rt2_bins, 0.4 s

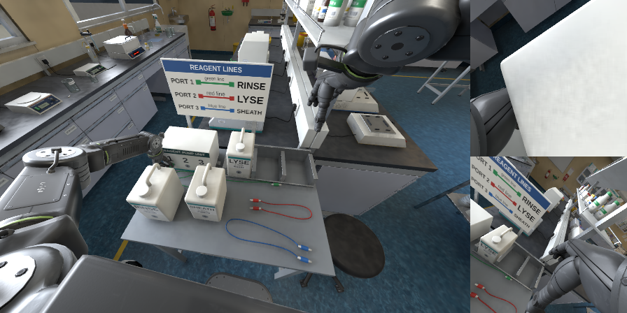R 462 -97 487, 0 0 -100, 100 0 0, 81, tips 13 -10 103, 18 89 104, 3 90 105, -11 90 102, -24 88 86. L 539 432 57, 20 -54 -82, 19 -80 57, 8, tips 13 -33 103, 21 -54 107, 5 -53 106, -9 -36 47, -18 -35 42. Base. Camera 129 18 687, 65 13 -75, 20 -98 0

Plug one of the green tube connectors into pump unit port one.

0 128 128 128 128 128 128 0 128 128 128 128 128 128 128 128 128 128 128 128 128 128 128 126 127 128 128 128 128 255 128 128 128 128 128 128 128 128 128 128 128 128 128 128 128 128 128 128
